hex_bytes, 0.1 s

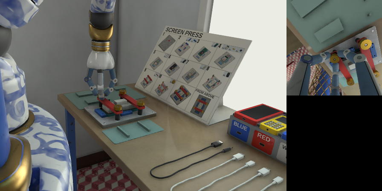R -125 302 810, 0 100 1, 91 0 -42, 27, tips 0 -20 145, 20 7 146, -17 15 146. Base. Camera 359, 2 35 94, 100 -6 0

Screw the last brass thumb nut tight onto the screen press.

8008068008037FF68AC8080080080080180F8067F37FA806800800800
